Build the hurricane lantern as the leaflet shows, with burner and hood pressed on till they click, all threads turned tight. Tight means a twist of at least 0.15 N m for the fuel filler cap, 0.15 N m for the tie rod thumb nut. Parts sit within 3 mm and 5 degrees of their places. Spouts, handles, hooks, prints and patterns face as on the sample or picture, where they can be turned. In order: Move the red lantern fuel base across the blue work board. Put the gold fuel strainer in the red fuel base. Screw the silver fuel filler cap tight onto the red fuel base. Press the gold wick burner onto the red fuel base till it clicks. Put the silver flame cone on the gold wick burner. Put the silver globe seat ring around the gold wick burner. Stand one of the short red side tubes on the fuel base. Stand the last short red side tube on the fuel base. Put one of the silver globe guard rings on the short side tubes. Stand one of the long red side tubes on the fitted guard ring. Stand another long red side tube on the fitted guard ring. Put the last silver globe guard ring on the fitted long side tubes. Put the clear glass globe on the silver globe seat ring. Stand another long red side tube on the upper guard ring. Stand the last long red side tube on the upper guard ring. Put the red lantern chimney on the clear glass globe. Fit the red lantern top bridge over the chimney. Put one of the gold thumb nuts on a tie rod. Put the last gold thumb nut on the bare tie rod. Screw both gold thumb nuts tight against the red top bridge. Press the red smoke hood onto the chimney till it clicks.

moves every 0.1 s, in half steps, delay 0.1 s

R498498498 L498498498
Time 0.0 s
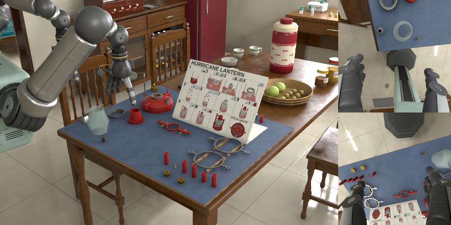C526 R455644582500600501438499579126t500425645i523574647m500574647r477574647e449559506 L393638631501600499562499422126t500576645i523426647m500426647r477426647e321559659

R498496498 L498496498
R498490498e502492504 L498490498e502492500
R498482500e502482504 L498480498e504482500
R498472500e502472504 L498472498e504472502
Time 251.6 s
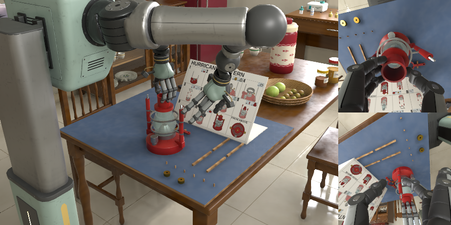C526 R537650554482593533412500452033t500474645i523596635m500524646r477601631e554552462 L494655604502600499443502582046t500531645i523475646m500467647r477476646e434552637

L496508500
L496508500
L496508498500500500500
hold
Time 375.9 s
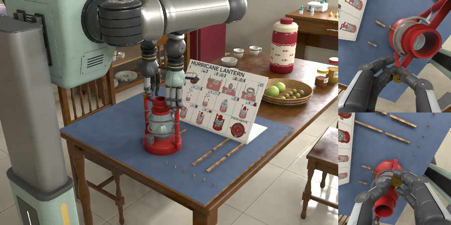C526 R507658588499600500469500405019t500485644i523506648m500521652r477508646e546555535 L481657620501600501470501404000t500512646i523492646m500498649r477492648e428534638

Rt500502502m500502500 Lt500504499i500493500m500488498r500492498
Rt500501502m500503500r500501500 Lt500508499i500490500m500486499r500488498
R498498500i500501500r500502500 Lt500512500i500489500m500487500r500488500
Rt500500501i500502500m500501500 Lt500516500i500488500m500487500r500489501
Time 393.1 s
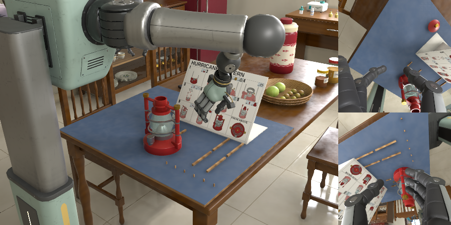C526 R537650554482593533413500451046t500467645i523531647m500531646r477531647e554557460 L464633685501600501600499491036t500528645i523400631m500475646r477397629e401538650

hold
hold
R498498502
hold
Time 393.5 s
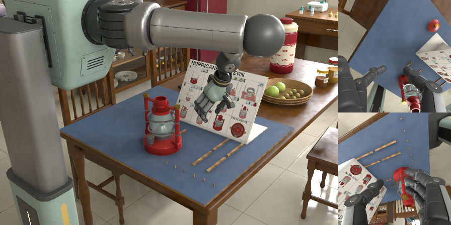C526 R537650554482593533413500451046t500467645i523531647m500531646r477531647e554557460 L464632685501600501600499491036t500528645i523400631m500475646r477397629e401538650

hold
hold
B502502497
B509509489
B518518477
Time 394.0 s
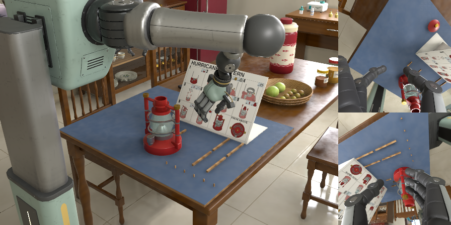C526 R537650554482593533413500451046t500467645i523531647m500531646r477531647e554557461 L464632685501600501600499491036t500528645i523400631m500475646r477397629e401538650

B527527465
B535534456
B541540450
B544542447
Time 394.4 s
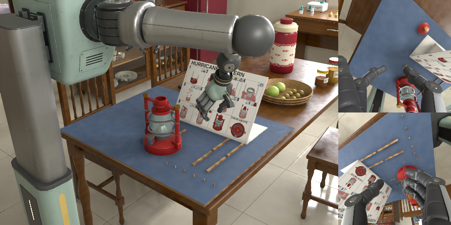C526 R540650557485593535408501460046t500467645i523531647m500531646r477531647e547557463 L480632694501600501598499481036t500528645i523400631m500475646r477397629e414538666

B544541445
B542540446
B539537451
B532531459
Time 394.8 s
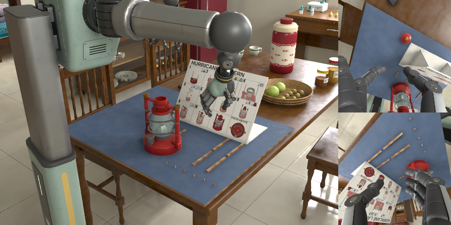C526 R544650564491593537403500476046t500467645i523531647m500531646r477531647e536557468 L508633709501600500594499465036t500528645i523400631m500475646r477397629e438538691

B524523469
B515515480
hold
hold
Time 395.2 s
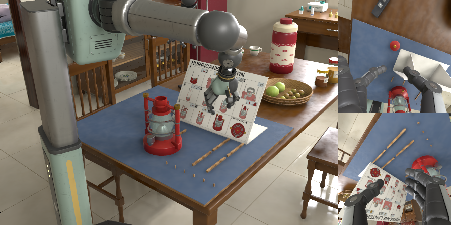C526 R548650567495593537401500486046t500467645i523531647m500531646r477531647e529557472 L527633715501600500590499456036t500528645i523400631m500475646r477397629e455537704

hold
hold
R502500504
hold
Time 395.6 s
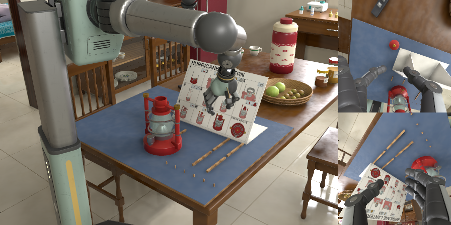C526 R547650564495592538401501486046t500467645i523531647m500531646r477531647e529557472 L526632713502600500590499456036t500528645i523400631m500475646r477397629e455538704

hold
hold
hold
hold
